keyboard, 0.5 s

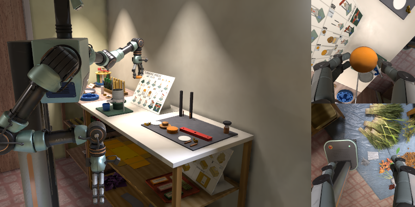R -213 600 906, 1 100 -6, 14 -6 -99, 126, tips 0 -75 146, 12 74 147, -12 74 147. L -130 325 1935, 0 100 0, -42 0 -91, 62, tips 0 42 145, 12 -37 146, -12 -37 146. Base. Camera 1426, 0 27 96, 100 -1 0

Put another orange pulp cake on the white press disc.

R> a1 L> a1 x15 B -30 -6 7.1
